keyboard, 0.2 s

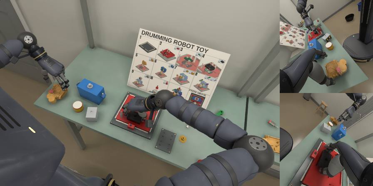R 16 750 422, 0 100 5, -92 -1 38, 59, tips 14 10 124, 23 84 125, 7 84 124, -10 43 56, -22 41 51. L -367 716 570, -6 99 -12, -93 -1 37, 83, tips 15 2 124, 23 -96 126, 7 -96 125, -10 -40 66, -21 -39 60. Base. Camera 1591, 4 80 60, 100 -5 0

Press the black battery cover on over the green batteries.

R> x15
